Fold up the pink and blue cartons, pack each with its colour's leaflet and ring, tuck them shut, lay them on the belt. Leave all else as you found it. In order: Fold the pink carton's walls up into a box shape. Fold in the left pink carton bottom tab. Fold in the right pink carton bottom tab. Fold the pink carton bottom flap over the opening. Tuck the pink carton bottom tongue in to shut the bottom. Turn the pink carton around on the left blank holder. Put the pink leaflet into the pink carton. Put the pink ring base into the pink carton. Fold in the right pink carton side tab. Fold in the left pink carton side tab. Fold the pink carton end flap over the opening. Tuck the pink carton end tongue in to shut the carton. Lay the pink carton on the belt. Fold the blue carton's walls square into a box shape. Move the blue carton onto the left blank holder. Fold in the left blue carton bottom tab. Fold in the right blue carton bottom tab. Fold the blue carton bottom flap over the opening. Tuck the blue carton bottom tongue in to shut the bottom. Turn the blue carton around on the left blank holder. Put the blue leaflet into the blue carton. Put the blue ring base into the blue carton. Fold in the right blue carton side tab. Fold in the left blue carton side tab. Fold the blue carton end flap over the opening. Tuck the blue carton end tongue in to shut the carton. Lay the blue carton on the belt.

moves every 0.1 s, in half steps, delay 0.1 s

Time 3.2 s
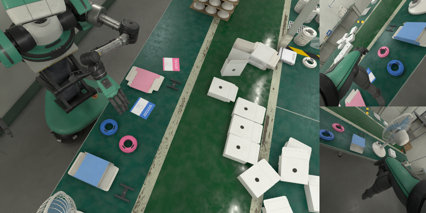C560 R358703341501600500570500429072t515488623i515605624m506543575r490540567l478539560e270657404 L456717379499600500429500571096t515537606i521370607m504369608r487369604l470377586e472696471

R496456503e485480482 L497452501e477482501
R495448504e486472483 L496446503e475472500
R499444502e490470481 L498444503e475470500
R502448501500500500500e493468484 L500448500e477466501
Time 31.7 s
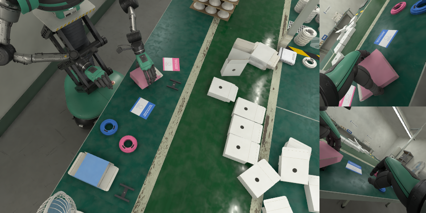C560 R448735410546582466563443447000t515537624i516557625m506544575r490540566l479539560e325703431 L492747442502600497436504577096t516515620i521388620m504390623r487392621l472395602e464710546

R484490468511506518500 L503510495499384497500e469496404
L504510497500384496500e465484395
L501514498501386498500e464472388
L497512498501402498500e487460401
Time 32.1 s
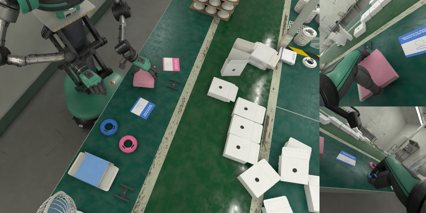C560 R443733401531591472567458439000t515537624i516557625m506544575r490540566l479539560e325697423 L493749441504600499400504507096t516515620i521388620m504390623r487392621l472395602e455711528

R500502500 L498510499501422498500i500508503r501503501e506456423
L500504500501452498500t499498501i500504502r500501500e510466450
L502500501501478498500t500501500i500499500m500499500r499500500
Lt500501499i500499499m500499499r500499499l500499499
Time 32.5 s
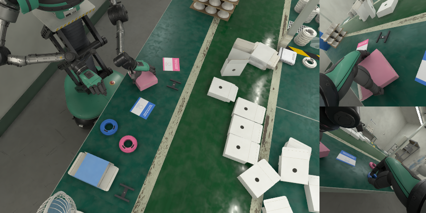C560 R443733401531591472567458439000t515537624i516557625m506544575r490540566l479539560e326697424 L493752440504600502412505453096t516516620i521388620m504390623r488392621l472395602e454703512

Lt500501499i500499499m500498499r500498499l500498498
Lt500502498i500499498m500497498r500497499l500496497
Lt500502499i500498499r500498499
Lt500502499m500497498r500498498
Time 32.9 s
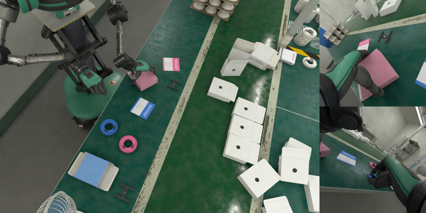C560 R443733401531591472567458439000t515537624i516557625m506544575r490540566l479539560e326697424 L493752441505600502413505451096t516518619i521386618m504388622r487390620l473396602e454702511

Lt500503499i500499500m500497498r500494496l500494496
L500498500i500501501
hold
L500478500t499501500i499500500l499496497e513496501
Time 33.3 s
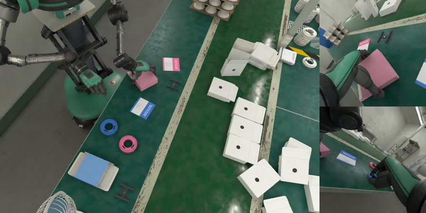C560 R443733401531591472567458439000t515537624i516557625m506544575r490540566l479539560e326697424 L493752441505600502413505451096t516521618i521384618m504384619r487384616l473390599e454702511

L500446500i500499500e533486503
L503442499499528502500e554490530
L502466501501570503500e562506569
L499494506501600503500
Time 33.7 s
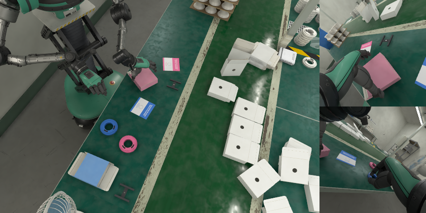C560 R443733401531591472567458439000t515537624i516557625m506544575r490540566l479539560e326697424 L494743440505600501410505456096t515522618i521383618m504384619r487383616l472387596e460701513

L499500506499610502500
L500498504499612502500
L499498502500612500500
L499500502499612502500
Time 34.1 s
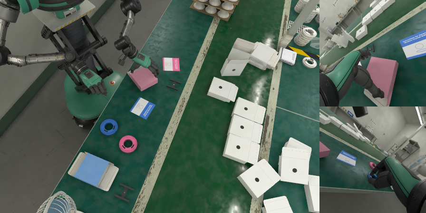C560 R443733401531591472567458439000t515537624i516557625m506544575r490540566l479539560e326697424 L493743441504600499404504528096t515522618i521383618m504384619r487383616l472386596e472703534

L499500502499612502500
L501498503499610502500
L501498503498608503500
L501498503498604503500
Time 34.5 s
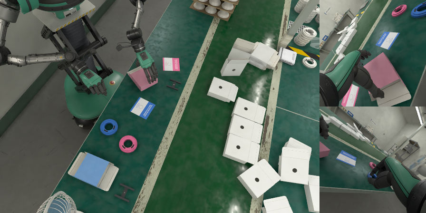C560 R443733401531591472567458439000t515537624i516557625m506544575r490540566l479539560e326697424 L493743442502600498452503588096t515522618i521384618m504384619r487383616l472386596e482696550

L502498501496598503500
L502498501496596503500
L503496499498596503500
L501494498498600503500
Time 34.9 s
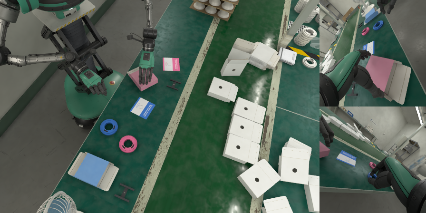C560 R443733401531591472567458439000t515537624i516557625m506544575r490540566l479539560e326697424 L493743443499600497520503598096t515522618i521384618m504384619r487383616l472386596e489687550

L501494498498602503500
L500496500498600503500
L498496499499570502500
L498498499500534500500
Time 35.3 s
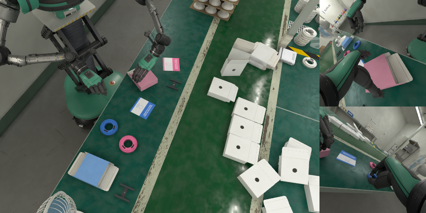C560 R443733401531591472567458439000t515537624i516557625m506544575r490540566l479539560e326697424 L493742443496600497578505562096t515522618i521384618m504384619r487383616l472386596e488684533

hold
hold
hold
hold
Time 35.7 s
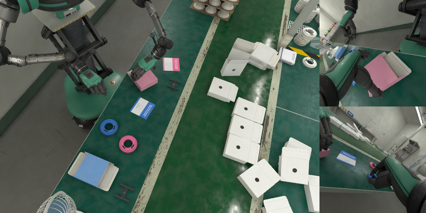C560 R443733401531591472567458439000t515537624i516557625m506544575r490540566l479539560e326697424 L493742443496600498587505549096t515522618i521384618m504384619r487383616l472386596e487683528

Rt500496500i500503500 L499532497t500501499i500499499m500498499r500498499l500498498
Rt500491500i499509500 L500560496t500503498i500498498r500497498
Rt500486500i499514500 L499556497m500498499l500498498
Rt499483500i499517500 L501528498t500499501i500505503m500503502r500504502l500503502
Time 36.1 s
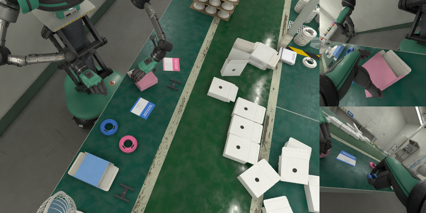C560 R443733401531591472567458439004t515533624i516561625m506544575r490540566l479539560e326697424 L493748442495600498587505550096t515523617i521383618m504382618r487381615l472386595e485685526

Rt500482500i500517500 Lt500490506i500511507m500509506r500510506l499508506
Rt500485500i500514500 L499502502t500487507i500512507m500512507r500512507l499508506
Lt501496501i500501500m500500499r500504503l499501500
Ri500504500 Lt501494501i500503500m500496497
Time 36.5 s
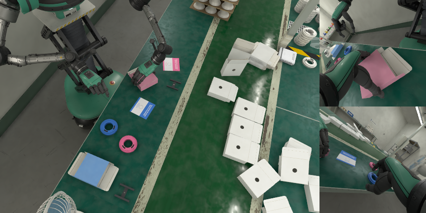C560 R443733401531591472567458439035t515512624i515581625m506544575r490540566l479539560e326697424 L493751442496600498587505550096t514522619i521385620m504390624r487389619l472395602e484685525

L500504500
L500498500t500490504i500510504m500506503r500504501l500501501
L500494500r500507502l500502501
L500492500499498502500t500491504i499510505
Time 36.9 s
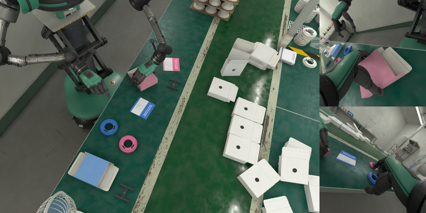C560 R443733401531591472567458439041t515508624i515585625m506544575r490540566l479539560e326697424 L493751442496600498587505550096t515518620i521387620m504387622r487390620l472396602e484686525

L502482501502494505500t500489504r500503501
L506468501504486509500t500486504
L512460500507472516500t500485504i500511504r501501500
L513462501511458525500e512492516
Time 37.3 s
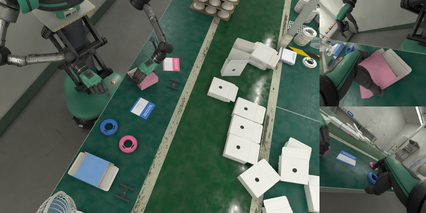C560 R443733401531591472567458439041t515508624i515585625m506544575r490540566l479539560e326697424 L493748442492600499584507554096t515519620i521387621m504392624r487394621l472397603e485685526

L516464500513452530500t498489503i500511504m501503501r501501500l500499499e510494519
L521464500512450532500m501504501l500497499e509496521
L522466501512450532500e507502525
L526468503513450530500e508502527
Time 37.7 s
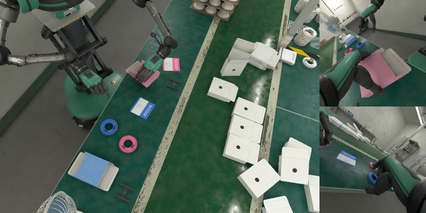C560 R443733401531591472567458439041t515508624i515585625m506544575r490540566l479539560e326697424 L496740442473596501561516578096t515516621i522386621m504390624r487392620l472396602e487684529

L526470503513452530500e507504529
L529472502512452532500e507502532
L529474502512450532500e506502533
L532474504513450530500
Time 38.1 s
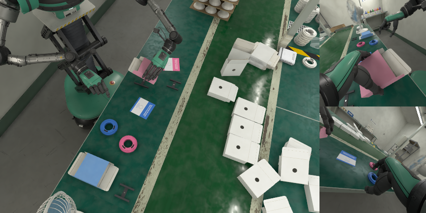C560 R443733401531591472567458439041t515508624i515585625m506544575r490540566l479539560e326697424 L500733442452588496526518595096t514517621i522387621m504391624r488392620l472394601e489684535

L532474504513450530500
L529480505511454529500t500490503i499511504
L519486504508470518500
hold
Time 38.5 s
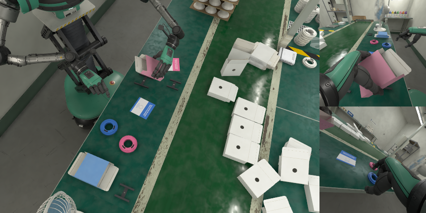C560 R443733401531591472567458439041t515508624i515585625m506544575r490540566l479539560e326697424 L506728443438576484489511599096t514517621i522387621m504391624r488392620l472394601e490685543

hold
hold
B500502500
B499506500
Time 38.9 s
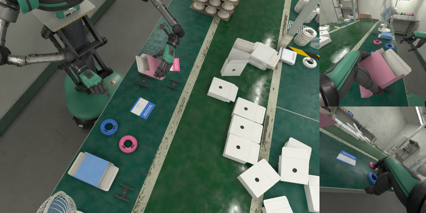C560 R443733401531591472567458439041t515508624i515585625m506544575r490540566l479539560e326697424 L507727443436575482483509598096t514517621i522387621m504391624r488392621l472394601e490685544

B497513500
B495521500
L503498504m500504501r500503501 B493528500
B491534500
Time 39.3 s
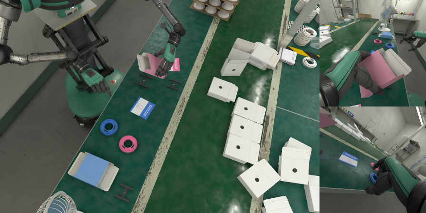C560 R445733404532591472567458439041t515508624i515585625m506544575r490540566l479539560e328697428 L509727446436575483484509598096t514517621i522387621m504391624r488392621l472394601e492685548

B490539500
B490544500
B489548500
B488552500
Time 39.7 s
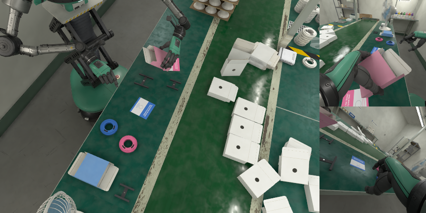C560 R453733419531591472567458439041t515508624i515585625m506544575r490540566l479539560e336697442 L517727461436575482484509598096t515517621i522387621m504391624r487392621l472394601e500685562

B487554500
B486556499
B486556499
B486556500
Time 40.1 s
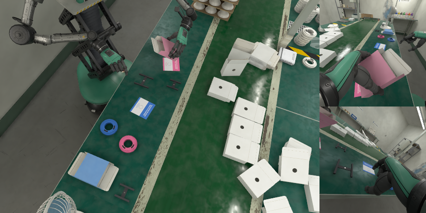C560 R464733438531591472567458439041t515508624i515585625m506544575r490540566l479539560e347697461 L528727480436575482484509598096t515517621i522387621m504391624r487392621l472394601e511685581

B487554500
B488552500
B489549500
B489545500
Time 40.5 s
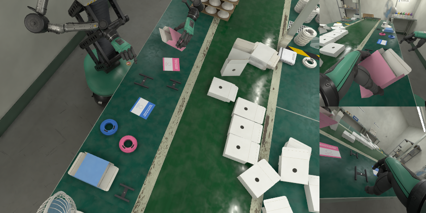C560 R475733459531591471567458439041t515508624i515585625m506544575r490540566l479539560e358697482 L540727500436575482484509598096t515517621i522387621m504391624r487392621l472394601e522685601

B490540500
B492534500
B493528500
L497500496500500500500 B495522500
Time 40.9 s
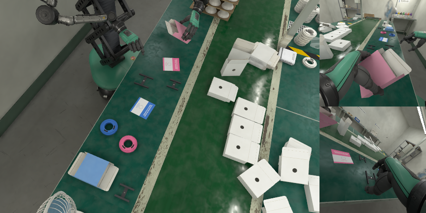C560 R484733474531591471567458439041t515508624i515585625m506544575r490540566l479539560e366697497 L548727516436575482484510598096t515517621i522387621m504391624r487392621l472394601e531685617

B497515500
B499507500
L499500497
hold
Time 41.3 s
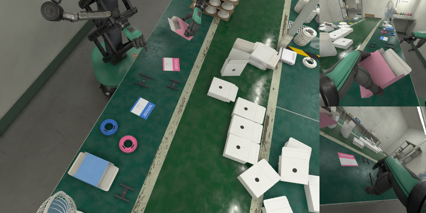C560 R487733480531591471567458439041t515508624i515585625m506544575r490540566l479539560e370697503 L552727522436575482484510598096t515517621i522387621m504391624r487392621l472394601e534685623

hold
hold
hold
R538506498503484511500
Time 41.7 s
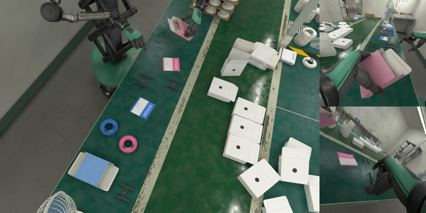C560 R487733479531591472567458439041t515508624i515585625m506544575r490540566l479539560e370697503 L551727521436575482484509598096t515517621i522387621m504391624r487392621l472394601e534685622

R573514493508468523500
R594516488510458526500
R595516489512456527500
R598516489510456526500
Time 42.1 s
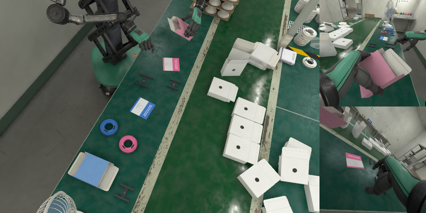C560 R498736479524595480581469450042t515508624i515585625m506544575r490540566l479539560e381696497 L551727521436575482484510598096t515517621i522387621m504391624r487392621l472394601e534685622

R600514490510458526500
R602514491510458526500
R600514490510458526500
R595514489509460525500
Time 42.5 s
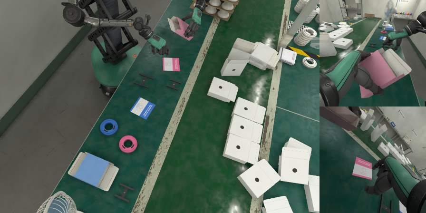C560 R518739476509599493596490475042t515508624i515585625m506544575r490540566l479539560e405691491 L551727521436575482484510598096t515517621i522387621m504391624r487392621l472394601e534685622

R587512492508464523500
R562508496506474515500
R534502501503486506500
R512500500
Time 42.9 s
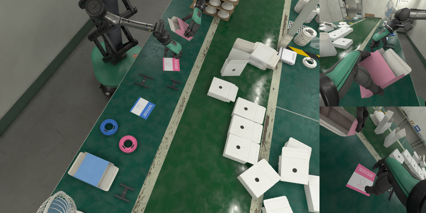C560 R534742475494600500600506499042t515508624i515585625m506544575r490540566l479539560e433683495 L551727521436575482484510598096t515517621i522387621m504391624r487392621l472394601e534685622

R503500499500498500500
R501500498
hold
hold
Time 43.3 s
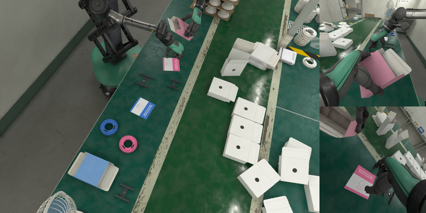C560 R536742475493600500600507502042t515508624i515585625m506544575r490540566l479539560e436681497 L551727521436575482484510598096t515517621i522387621m504391624r487392621l472394601e534685622

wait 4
R498500499
hold
hold
hold
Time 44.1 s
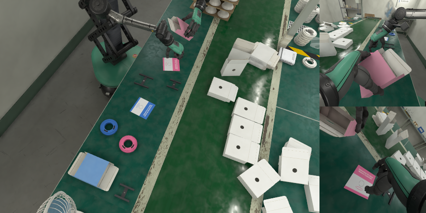C560 R536742474493600500600507502042t515508624i515585625m506544575r490540566l479539560e436681497 L551727521436575482484510598096t515517621i522387621m504391624r487392621l472394601e534685622

R508530493500502500500
R518562485
R517570486499502502500
R508550493
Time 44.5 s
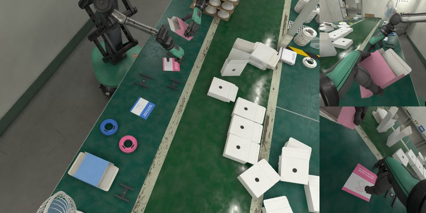C560 R538750472493600500600507501042t515508624i515585625m506544575r490540566l479539560e441681500 L551727521436575482484510598096t515517621i522387621m504391624r487392621l472394601e534685622

R494528499
R478510499
R457504499500504500500
R442504502500510500500
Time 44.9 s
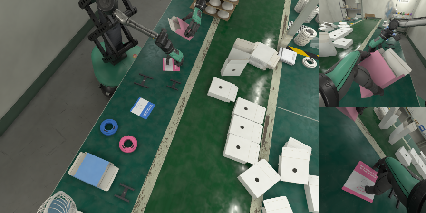C560 R536755472493600499600507500043t515508624i515588625m506544575r490540566l479539560e443681503 L551727521436575482484510598096t515517621i522387621m504391624r487392621l472394601e534685622

R434504507502514501500i500497500
R431504512502514501500
R432502515501514503500i500496500e416516469
R432502515501516503500
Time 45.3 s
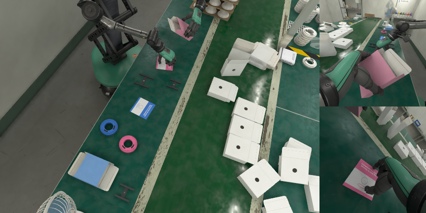C560 R524755473494600500599506491043t515508624i515587625m506544575r490540566l479539560e425689495 L551727521436575482484510598096t515517621i522387621m504391624r487392621l472394601e534685622

R434502516501516503500 Li499510504m499505501
R436502517502516501500i501498501
R437502518502514501500
R443502516501512503500
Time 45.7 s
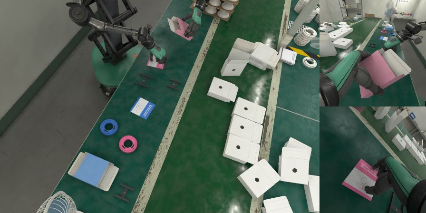C560 R511755477494600501598506480042t515508624i515586626m506544575r490540566l479539560e409691491 L551727521436575482484510598096t515517621i521387621m503392624r487392621l472394601e534685622

R455502514501510503500
R472502509i500497500
R485504506501504503500
R494502503
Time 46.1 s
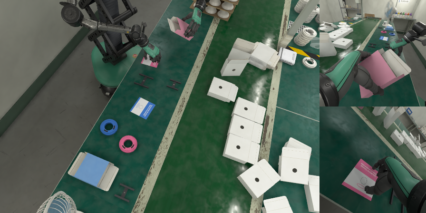C560 R503755479494600501597506475042t515508624i515586626m506544575r490540566l479539560e400692490 L551727521436575482484510598096t515517621i521387621m503392624r487393621l472394601e534685622

Ri500496499
hold
hold
R497502501
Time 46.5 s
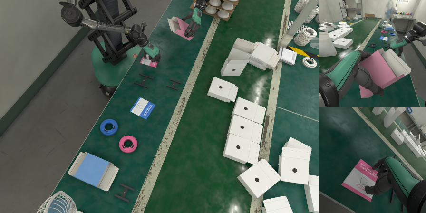C560 R503755479493600501596507474041t515508624i515584625m506544575r490540566l479539560e399692490 L551727521436575482484510598096t515517621i521387621m503392624r487393621l472394601e534685622

Ri500499500
R504502505500504500500
R514502512500510500500i501499501
R513500519500510500500 Lm501504501
R497500517502506501500
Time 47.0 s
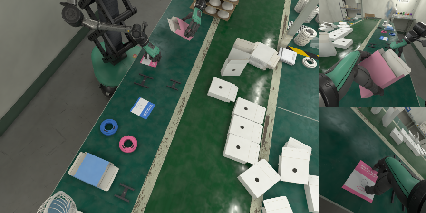C560 R504755480494600501595507470040t515508624i515582625m506544575r490540566l479539560e400693491 L551727521436575482484510598096t515517621i521387621m503392624r487393621l472394601e534685622

R476502514i501502500
R460502514
R451502518i500499500
R447502516
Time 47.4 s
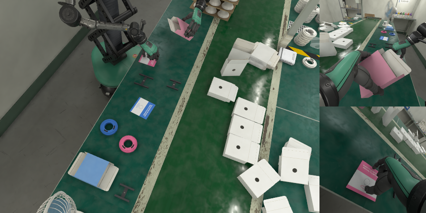C560 R499755483494600502595507468042t515508624i516587625m506544575r490540566l479539560e396693491 L551727521436575482484510598096t515517621i521387621m504392624r487392621l472394601e534685622

R450502515i500497500
R455502514
R465502513i500496500e471486495
R477500508
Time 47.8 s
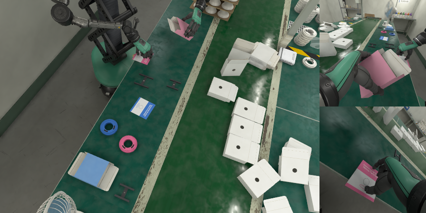C560 R490755487494600502595506468042t515508624i515587625m506544575r490540566l479539560e387691491 L551727521436575482484510598096t515517621i521387621m504392624r487392621l472394601e534685622

R486500504
Ri500497501
hold
hold
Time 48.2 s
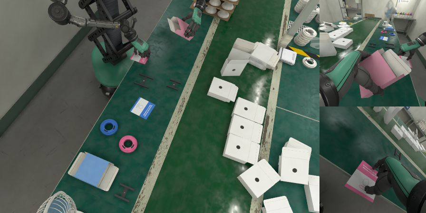C560 R488755487494600502595507468041t515508624i515585626m506544575r490540566l479539560e384690490 L551727521436575482484510598096t515517621i521387621m504392624r487392621l472394601e534685622

Ri500498500
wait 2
R500490500
R497480501498504499500
R481478510491518483500i500500499
R459486520483534470500t500504500i500499499
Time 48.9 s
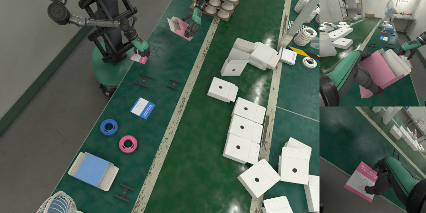C560 R487752487495600501594506466040t515508624i515583626m506544575r490540566l479539560e384689490 L551727521436575482484510598096t515517621i521387621m504392624r487392621l472394601e534685622

R444492530479542460500t500509501i500494500
R444490530477540455500t500512500i500488500
R452494528475526451500t500511500i500488500
R461498524468512450500t500509500i500495500
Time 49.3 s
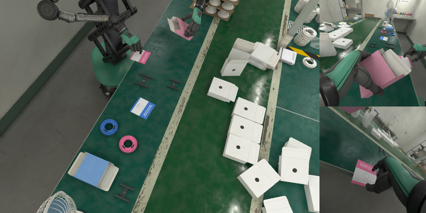C560 R478750492521597484579474444026t515518624i515575625m506544575r490540566l479539560e368691498 L551727521436575482484510598096t515517621i521387621m504392624r487392621l472394601e534685622

R466504524466502454500t500502500i500496500e443514560
R466510524465500455500t500502500e463510546
R469516522466500454500t500502499i500496499m500500499e483512534
R472524521464500450500t500501500i500499500m499500500e501526535
